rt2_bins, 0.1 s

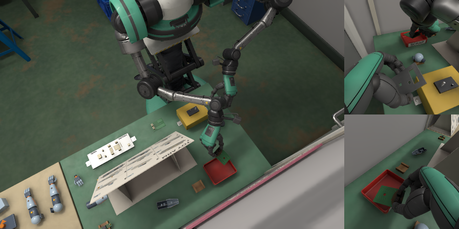R 636 -119 86, 46 14 -88, 30 -95 1, 18, tips 15 24 125, 14 69 125, 6 45 62, -10 42 56, -22 42 51. L 438 6 103, 0 -57 -82, -100 1 0, 51, tips 15 -12 124, 24 -78 125, 7 -78 125, -10 -42 56, -22 -42 51. Base. Camera 789 -367 1070, -38 15 -91, 49 87 -6

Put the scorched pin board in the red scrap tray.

0 137 125 125 129 130 114 247 128 128 128 128 128 128 128 128 128 128 128 128 128 128 128 128 128 128 128 128 128 158 128 128 128 128 128 128 128 128 128 128 128 128 128 128 128 128 128 128
